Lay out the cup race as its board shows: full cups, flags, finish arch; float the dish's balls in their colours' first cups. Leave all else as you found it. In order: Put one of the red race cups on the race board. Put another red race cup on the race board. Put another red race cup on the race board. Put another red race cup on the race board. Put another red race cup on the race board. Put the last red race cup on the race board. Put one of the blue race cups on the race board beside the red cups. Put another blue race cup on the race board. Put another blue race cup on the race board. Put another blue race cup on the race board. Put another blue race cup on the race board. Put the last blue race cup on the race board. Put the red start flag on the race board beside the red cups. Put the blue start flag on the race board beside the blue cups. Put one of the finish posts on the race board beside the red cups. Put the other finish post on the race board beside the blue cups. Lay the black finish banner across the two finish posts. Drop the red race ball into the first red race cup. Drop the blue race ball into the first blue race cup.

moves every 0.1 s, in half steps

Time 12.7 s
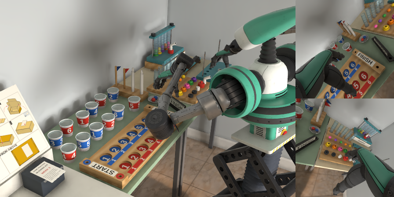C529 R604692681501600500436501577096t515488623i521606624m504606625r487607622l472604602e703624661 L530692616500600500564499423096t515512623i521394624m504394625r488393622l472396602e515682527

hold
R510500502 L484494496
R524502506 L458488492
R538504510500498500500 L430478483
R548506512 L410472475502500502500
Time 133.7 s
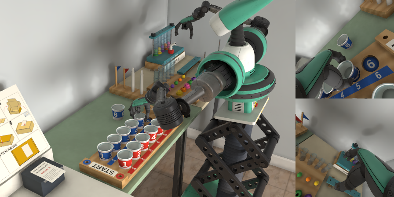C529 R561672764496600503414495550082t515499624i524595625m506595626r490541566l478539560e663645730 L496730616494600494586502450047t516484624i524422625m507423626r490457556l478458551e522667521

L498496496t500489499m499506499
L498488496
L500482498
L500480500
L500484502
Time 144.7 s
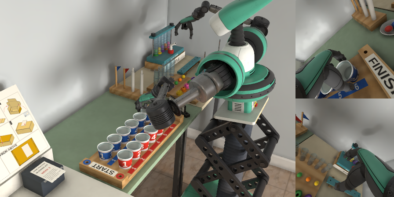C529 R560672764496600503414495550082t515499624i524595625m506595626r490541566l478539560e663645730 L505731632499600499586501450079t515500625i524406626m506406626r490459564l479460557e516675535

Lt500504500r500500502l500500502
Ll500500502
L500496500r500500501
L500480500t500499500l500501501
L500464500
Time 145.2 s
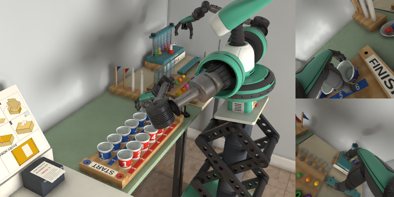C529 R560672764496600503414495550082t515499624i524595625m506595626r490541566l478539560e663645730 L505729632499600499586501450082t515502625i524405626m506404625r490460566l478461559e516675535

L500456500e492478498
L500456500
L500472500
hold
hold
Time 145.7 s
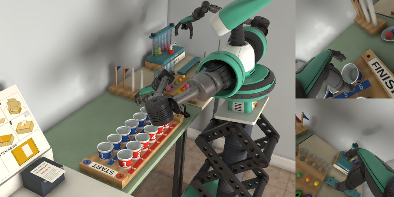C529 R561672764496600503414495550082t515499624i524595625m506595626r490541566l478539560e663645730 L505722632498600499586501450082t515501625i524405626m506404625r490460566l478461559e514671535

hold
L486492518t500496500i500504500m500505500
L468486538t500490500i500510500m500511500
L453480562500502500500t500489500i500511500m500512500
L445476575500504500500t500490500i500511500m500512500
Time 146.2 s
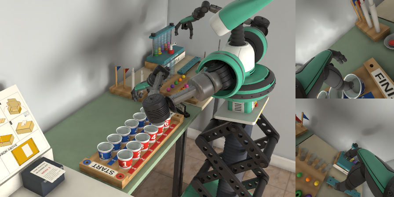C529 R561672764496600503414495550082t515499624i524595625m506595626r490541566l478539560e663645730 L498719641499600499586501449061t515492625i524415626m506415625r490460566l478461559e511673541

L443470583502504500500t500490500i500511500m500512500
L445470585502504500500t500491500i500512500m500512500e477494580
L447470587502506500500t500491500i500511500m500511500e479490584
L451472590502506500500t500491500i500506500m500505500e485490586
L455472592502504500500t500499499e491490590
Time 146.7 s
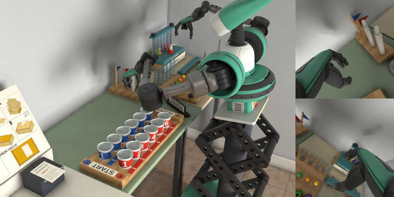C529 R560672764496600503414495550082t515499624i524595625m506595626r490541566l478539560e663645730 L484711665500600499583500445033t515478625i524430626m506430626r490460566l478461559e506672563

L457470594502504502500t501494499i500505499m500504499r500500498l501499499e497484592
L463470596502506502500t500497500i500501500m500501500r499500500l501500500
L467470596500506500500t500496499i500502499m500502499r500500499
L469472598500506500500t499500500i500499500m500499500r500500501
L473472598502504502500t500500501
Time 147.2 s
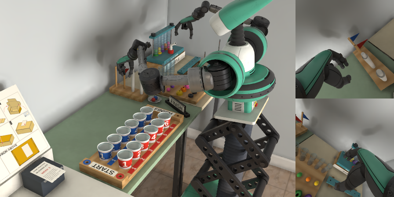C529 R560672764496600503414495550082t515499624i524595625m506595626r490541566l478539560e663645730 L475704690501600499580499441027t515475624i524433625m506432625r490460566l479461559e507666589

L477472600502504502500t500500501
L481472598
L487476582502502502500
L491482562e547456574
L492490534e530466542
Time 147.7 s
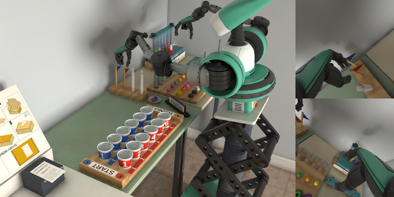C529 R561672764496600503414495550082t515499624i524595625m506595626r490541566l478539560e663645730 L471698712501600499579499439028t515475625i524432625m506432625r490460566l479461559e520656615

L494494510e510488514
hold
hold
L500516502
L500534504500502502500e502506500
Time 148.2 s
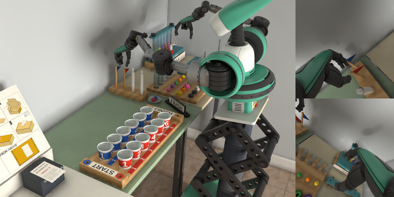C529 R561672764496600503414495550082t515499624i524595625m506595626r490541566l478539560e663645730 L471700712500600500579500439028t515475625i524432625m506432625r490460566l479461559e521655617

L500546504e500506498
L498546500e500508498
L500538498e502512500
L500524498e502508500
L500510500
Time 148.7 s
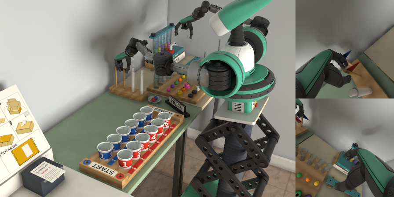C529 R560672764496600503414495550082t515499624i524595625m506595626r490541566l478539560e663645730 L471710712500600500579500438028t515475625i524432625m506432625r490460566l479461559e522657617

hold
hold
hold
hold
hold
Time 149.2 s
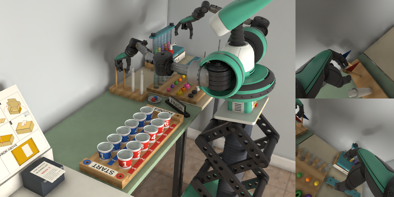C529 R560672764496600503414495550082t515499624i524595625m506595626r490541566l478539560e663645730 L471710712500600500579500438028t515475625i524432625m506432625r490460566l479461559e522657618

hold
hold
hold
L502498500t500494499i500504500m500504500
L504498500
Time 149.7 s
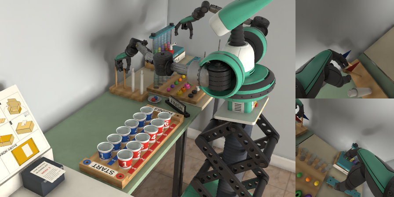C529 R560672764496600503414495550082t515499624i524595625m506595626r490541566l478539560e663645730 L471710712500600500579500438023t515472624i524434625m506434625r490460566l479461559e522657618

Lt500494500i500505500m500504500
L502500498i500505500m500504500
Lt500497500i500505500m500504500
Lt500496500i500505500m500504500
Lt500496500i500505500m500504500
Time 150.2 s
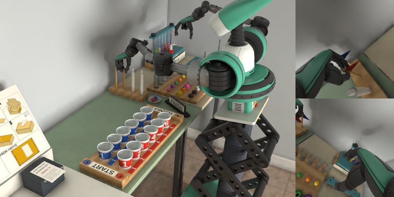C529 R560672764496600503414495550082t515499624i524595625m506595626r490541566l478539560e663645730 L471710712500600500579500438010t515466624i524442625m506440625r490460566l479461559e521657617

L500496500t500496500i500505500m500504500
L500478500t500496500i500505500m500504500
L500458500t500500499i500504500m500505500
L500442496t500498499i499502499m500500499
L502434492t501494498i499502499m500501499r500500498l500499499
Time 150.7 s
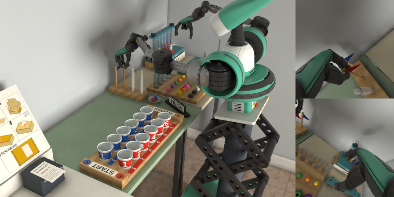C529 R561672764496600503414495550082t515499624i524595625m506595626r490541566l478539560e663645730 L471701712499600500579500438005t515465624i524446626m506443625r490460566l479461559e520654617

L502424472m500500499r500500497l500500498
L502420450l500500497
L501432422r500500497e443474407
L503450402t500496499r500499498l500499498
L503472390500500498500m500502499r500499498
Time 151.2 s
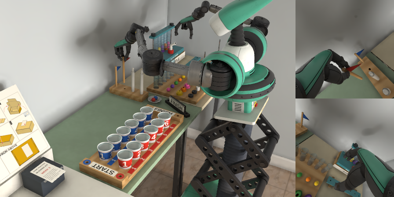C529 R560672764496600503414495550082t515499624i524595625m506595626r490541566l478539560e663645730 L472684694499600500579501439005t515463624i524445626m506443625r490459562l478460556e509648598

L505486386
L505496384
L505500384e485504382
L503502384e493502388
L505502386e503504388
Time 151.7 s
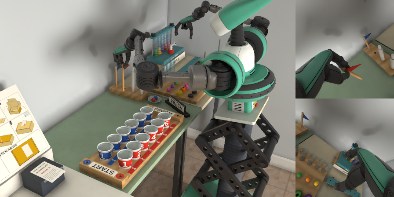C529 R561672764496600503414495550082t515499624i524595625m506595626r490541566l478539560e663645730 L473683664499600501579502439005t515463624i524445626m506443625r490459561l478460556e502649567

L505504386e511506392
L503500386e521502392
L503502384e531504390
L505500384e539500394
L505502384
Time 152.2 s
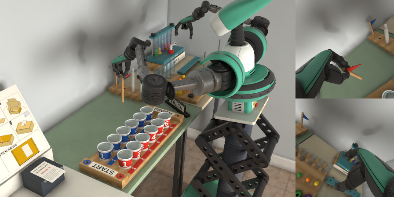C529 R561672764496600503414495550082t515499624i524595625m506595626r490541566l478539560e663645730 L474683634499600501579501439005t515463624i524445626m506443625r490459561l478460556e509650538

L503504384
L503500384
L503500386500500498500
L505500386
L505500386
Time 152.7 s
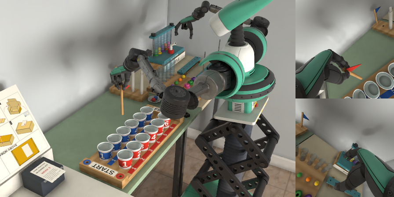C529 R560672764496600503414495550082t515499624i524595625m506595626r490541566l478539560e663645730 L475683604499600501579501439005t515463624i524445626m506443625r490459561l478460556e527649514

L503500386
L503502386
L503502386
L503500386e590496461
L503500386498498500500e586500469
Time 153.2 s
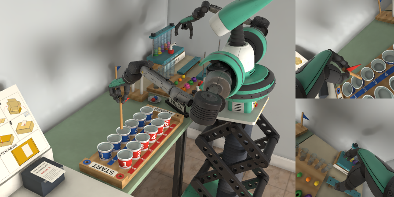C529 R561672764496600503414495550082t515499624i524595625m506595626r490541566l478539560e663645730 L475684574499600501579501438005t515463624i524445626m506443625r490459561l478460556e551646499

L505500386e578500479
L505500386e572500485
L503500386e564508489
L503500386
L503504386t502496499i499503498
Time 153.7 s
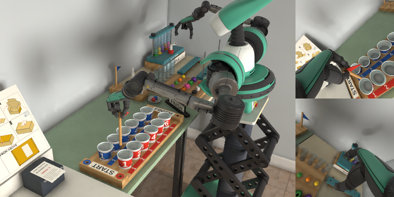C529 R561672764496600503414495550082t515499624i524595625m506595626r490541566l478539560e663645730 L476684544499600501579501439005t515463624i524445626m506443625r490459561l478460556e570648495

L505512388
L503520390
L503536398
L503550412
L503560442
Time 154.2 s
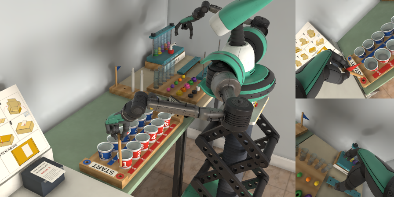C529 R561672764496600503414495550082t515499624i524595625m506595626r490541566l478539560e663645730 L477693518500600501579501439005t516464624i524445625m506443625r490459561l478460556e578650495

L502556470e504514500
L500534490
L500512498
hold
hold
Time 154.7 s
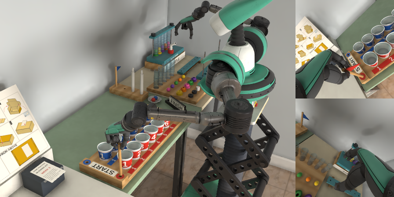C529 R561672764496600503414495550082t515499624i524595625m506595626r490541566l478539560e663645730 L477699516499600501579501439005t516464624i524445625m506443625r490459561l478460556e578651495

L498504500t500496499i500503500m500501500
L494508500
L496514500
L498518500
L500512500
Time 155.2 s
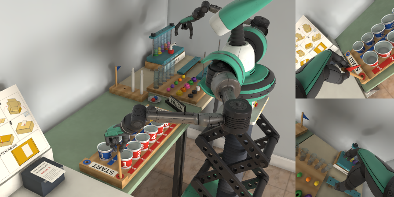C529 R561672764496600503414495550082t515499624i524595625m506595626r490541566l478539560e663645730 L476702516499600501579501439004t515463624i524446626m506443625r490459561l478460556e577652495

hold
hold
L500490500
L500480500
L500484500
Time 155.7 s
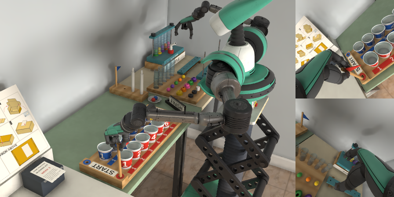C529 R560672764496600503414495550082t515499624i524595625m506595626r490541566l478539560e663645730 L476700516499600501579501439004t515463624i524446626m506442625r490459561l478460556e577651495

hold
L500498500
hold
hold
L504500502504500504500
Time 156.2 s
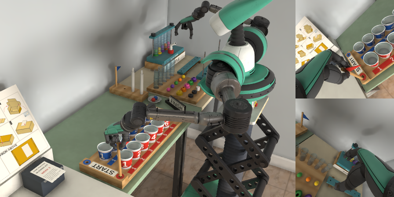C529 R560672764496600503414495550082t515499624i524595625m506595626r490541566l478539560e663645730 L476700516499600501579501439004t515463624i524446626m506442625r490459561l478460556e577651495

L508502504508500508500
Li499501499m500503499
L502502500
L500504500
L500502500
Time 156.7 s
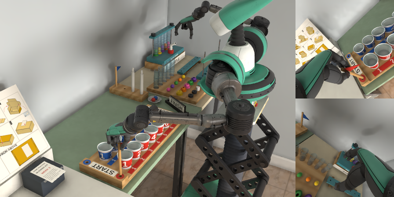C529 R560672764496600503414495550082t515499624i524595625m506595626r490541566l478539560e663645730 L477700516496600504579506439004t515463624i524445625m506443625r490459561l478460556e580653495

hold
hold
L500504498
L498508494
L496514496
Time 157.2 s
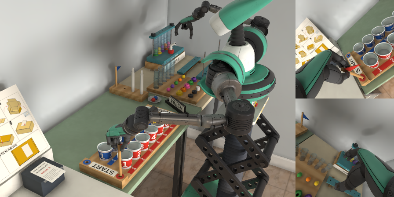C529 R561672764496600503414495550082t515499624i524595625m506595626r490541566l478539560e663645730 L477702516496600504579506439004t515463624i524445625m506443625r490459561l478460556e580653495

L498518498
L500512500500500502500
hold
hold
L502510504498500500500
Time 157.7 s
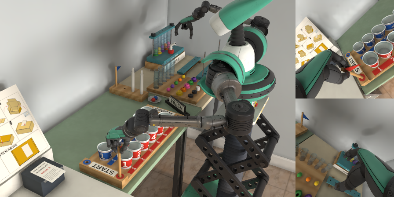C529 R561672764496600503414495550082t515499624i524595625m506595626r490541566l478539560e663645730 L477704516495600504579506439004t515463624i524445625m506443625r490459561l478460556e580653495

L502522508496500502500
L500530506496500502500
L500532502
L500520500
hold
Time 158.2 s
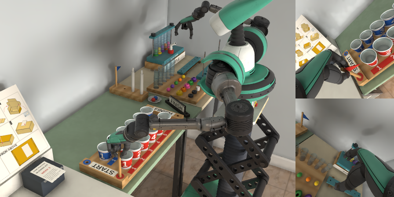C529 R561672764496600503414495550082t515499624i524595625m506595626r490541566l478539560e663645730 L477710517494600502579506439004t515463624i524445625m506443625r490459561l478460556e580654495

hold
Rt500504500i500497500m500498499 Lt499497499i500501500m500502499
Rt500509500i500491500m500492499 Lt500499500m500501500
Rt500513500i500487500m500488500 Lt500501500i500499500m500499500
Rt500513500i500488500m500488500 Lt500501500m500498500
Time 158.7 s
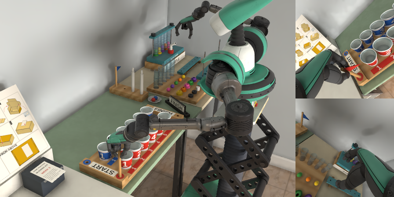C529 R561672764496600503414495550061t515509624i524585625m506585625r490541566l478539560e663645730 L477710517494600502579506439006t515464624i524445625m506442625r490459561l478460556e580654495

Rt500512500i500488500m500488500 Lt500502500i500497500m500498500
Rt500510500i500488500m500488500 Lt500503500i500497500m500497500
Rt500509500i500489500m500488500 L500500500t500506500i500493500m500495500r500500501l500500501
Rt500508500i500495500m500495500 Lt500509500i500489500m500491500r500500502l500500502
Rt500502500i500497500m500496500 Lr500501503l501501503
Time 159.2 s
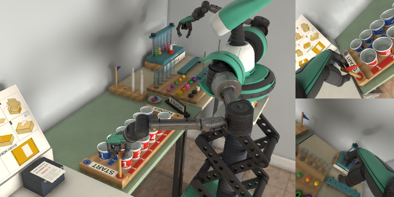C529 R561672764496600503414495550031t515524624i524570625m506570625r490541566l478539560e663645730 L477710517494600502579506439022t515472624i524435625m506434625r490459563l478460557e580654495

Rt500503500 Lr500500502
Ri500497500m500498500 Lr500500502l500500501
Rt500501500i500499500 Lr500500502l500500501
R496500498t500503500i500498500m500498500 L500494500
R478504490t500501500i500501500m501500500 L500474500
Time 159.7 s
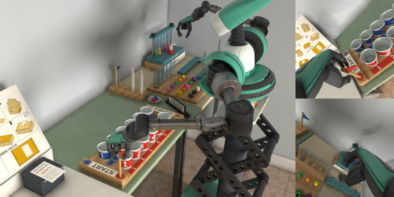C529 R560672764496600503414495550026t515526624i524567625m506567625r490541566l478539560e663645730 L477709517495600502579506439028t515475624i524432625m506432625r490460566l479461559e580654495

R454510482500500502500m500501500 L500450502
R430518471t500499500i500501500m500501500 L496442512e498494500
R412522465502500502500 L490446528500498500500e490494500
R402524461502502504500 L477450556500496498500e472488500
R402522459502502504500 L467452582500496498500
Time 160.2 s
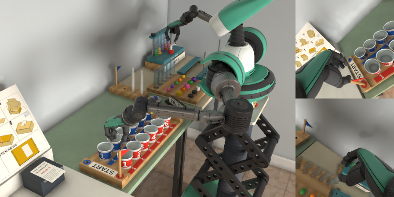C529 R539678755494600503414493551028t515525624i524568625m506568625r490541566l478539560e644662735 L474695525495600502580505440028t515475624i524432625m506432625r490460566l479461559e578651495

R404524457502500504500 L461452598502496500500
R404524459502500504500 L461452600502494500500
R404524459502500506500 L463454600502492500500
R402524457504500506500 L463456600500492500500
R402524457e418514479 L461454602502492500500
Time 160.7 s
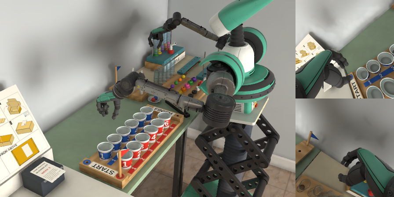C529 R513684744491599506414489550028t515525624i524568625m506568625r490541566l478539560e619672733 L464683551496600502584505445028t515475624i524432625m506432625r490460566l479461559e562647496

R404526459502500504500 L461454600502494500500
R404524459502500506500 L463454600502494500500
R404526459502500506500 L465458596500494500500
R402524459502502506500 L469462584500496500500
R402526459502502506500 L475470564500496500500
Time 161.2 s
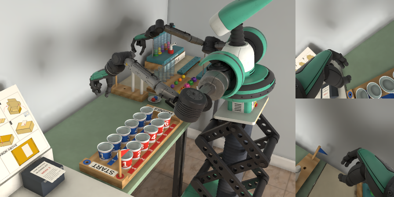C529 R487691733487599508415485550028t515525624i524568625m506568625r490541566l478539560e597674725 L455673575496600502586504450028t515475624i524432625m506432625r490460566l479461559e539647505

R404526457 L488482534
R404526459502500504500 L496492510
R404524459502500506500
R406526459
R420522465
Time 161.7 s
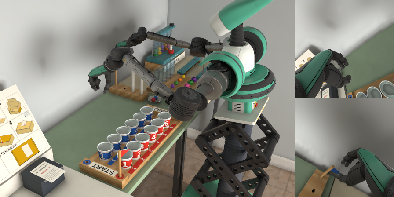C529 R462697722485598509415482550028t515525624i524568625m506568625r490541566l478539560e576670708 L454671578496600502587504450028t515475624i524432625m506431625r490460566l479461559e535647508

R440518475
R468510490502500502500 L502500500
hold
hold
hold
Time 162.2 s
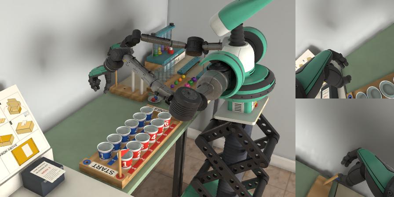C529 R456699720484598510415481550028t515525624i524568625m506568625r490541566l478539560e569666700 L454671578496600502587504450028t515475624i524432625m506431625r490460566l479461559e535647507

hold
hold
R500500500
R498500500
hold
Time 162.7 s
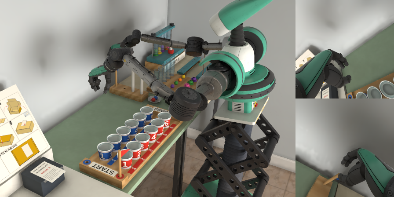C529 R455699720484598510415481550028t515525624i524568625m506568625r490541566l478539560e569666700 L454671578496600502587504450028t515475624i524432625m506431625r490460566l479461559e535647507

hold
hold
R508514504
R514530506500500502500
R512544504
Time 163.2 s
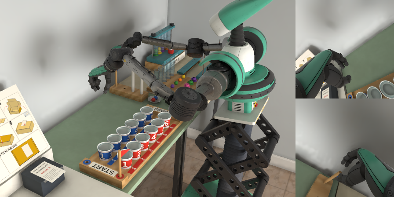C529 R457703721483598510415480550028t515525624i524568625m506568625r490541566l478539560e570669701 L454671578496600502587504450028t515475624i524432625m506431625r490460566l479461559e535647507

R504546502
R500538500
R498526498
R500512498
hold
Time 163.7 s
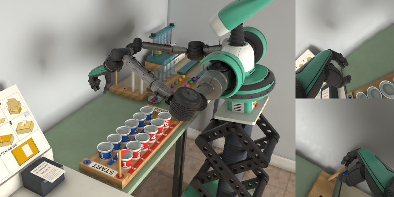C529 R457711720483598510415480550028t515525624i524568625m506568625r490541566l478539560e571673701 L454671578496600502587504450028t515475624i524432625m506431625r490460566l479461559e535647507

hold
hold
hold
hold
Rt500505500i500495500m500495500
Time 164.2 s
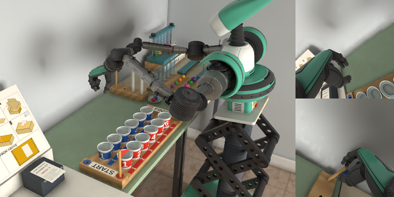C529 R457711721483598510415480550028t515525624i524568625m506568625r490541566l478539560e571673701 L454671578496600502587504450028t515475624i524432625m506431625r490460566l479461559e535647507

hold
Rt500505500i500495500m500495500
Rt500504500i500495500m500495500
Rt500504500i500495500m500495500
Rt500504500i500495500m500495500
